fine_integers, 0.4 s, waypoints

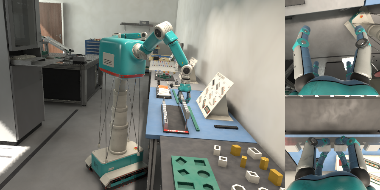R 72 -688 120, 1 0 -100, 99 10 1, 25, tips 0 -18 121, 19 0 122, 0 20 121, -20 0 122. L 472 337 296, 0 0 -100, 0 -100 0, 126, tips 0 73 123, 73 0 123, 0 -73 123, -73 0 123. Base. Camera -1014 -1677 559, 58 77 -27, 81 -59 6
7169,-68794,12005,20987,23291,130,2466,0,-1822,12129,1931,0,12162,0,1985,12148,-1978,0,12204,47155,33693,29587,-31408,-3,25,12610,0,7272,12312,7279,0,12308,0,-7278,12309,-7279,0,12308,0,0,0

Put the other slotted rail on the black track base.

7141,-68738,11803,20969,23286,121,1001,0,585,10620,-1669,0,9361,0,-1607,9347,1704,0,9305,47168,33755,29560,-31415,-3,17,12610,0,7273,12311,7280,0,12308,0,-7278,12309,-7280,0,12308,1,-2,3
